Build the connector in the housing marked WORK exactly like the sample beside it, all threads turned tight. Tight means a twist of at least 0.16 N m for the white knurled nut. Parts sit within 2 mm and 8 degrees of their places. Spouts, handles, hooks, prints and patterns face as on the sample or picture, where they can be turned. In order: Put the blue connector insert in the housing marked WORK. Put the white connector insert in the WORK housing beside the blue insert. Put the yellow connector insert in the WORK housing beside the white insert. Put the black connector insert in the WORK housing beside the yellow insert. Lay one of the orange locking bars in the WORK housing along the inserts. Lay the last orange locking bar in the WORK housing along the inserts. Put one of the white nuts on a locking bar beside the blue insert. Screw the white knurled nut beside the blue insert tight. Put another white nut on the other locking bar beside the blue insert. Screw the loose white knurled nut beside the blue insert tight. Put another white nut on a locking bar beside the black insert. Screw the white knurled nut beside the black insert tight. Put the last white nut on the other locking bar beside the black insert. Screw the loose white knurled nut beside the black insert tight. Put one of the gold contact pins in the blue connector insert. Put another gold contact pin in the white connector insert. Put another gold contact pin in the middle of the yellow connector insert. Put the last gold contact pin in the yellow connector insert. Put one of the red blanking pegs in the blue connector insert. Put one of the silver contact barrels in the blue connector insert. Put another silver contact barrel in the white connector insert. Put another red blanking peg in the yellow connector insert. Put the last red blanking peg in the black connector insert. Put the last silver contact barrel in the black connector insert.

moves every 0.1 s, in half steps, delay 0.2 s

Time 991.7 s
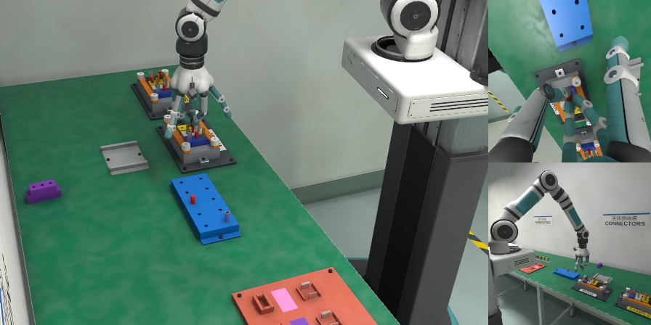C532 R472686597500600499433500574005t500490645i595469643m506508646r494508646l409471645e538544594

R475514579502472499500
R482526562503480500500
R487534543501486502500
R492534526501492502500
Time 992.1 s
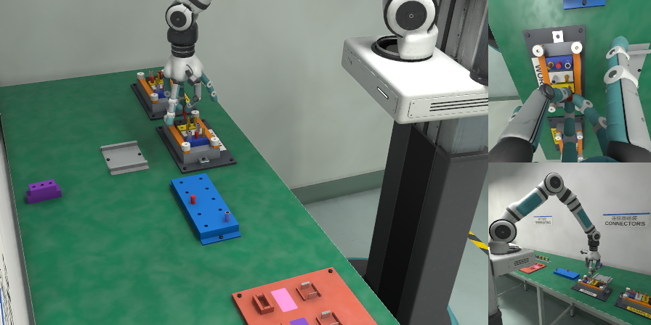C532 R466689617500600499418501558005t500490645i595469643m506508646r494508646l410471645e534549604

R497528512501496502500
R501518504
R503508500
hold
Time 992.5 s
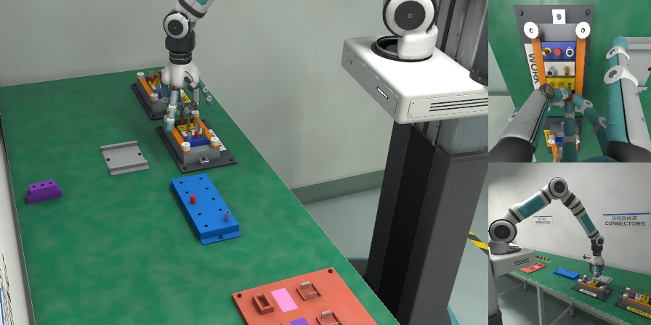C532 R464696622500600500415500553005t500490645i595469643m506508646r494508646l410471645e529555608

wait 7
R502498499
hold
hold
hold
R502500499
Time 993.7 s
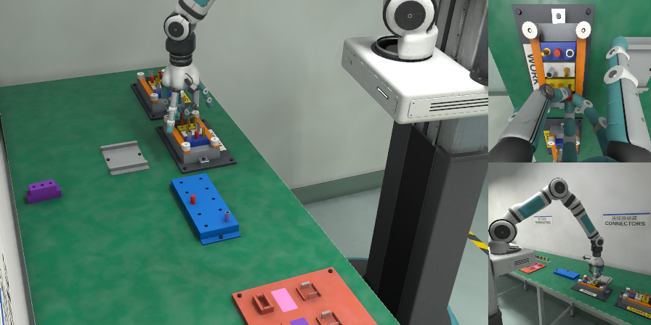C532 R464696622500600500415500553005t500490645i595469643m506508646r494508646l410471645e529556608

R502504499
R502508499
R501510502
R503508500
R503504500
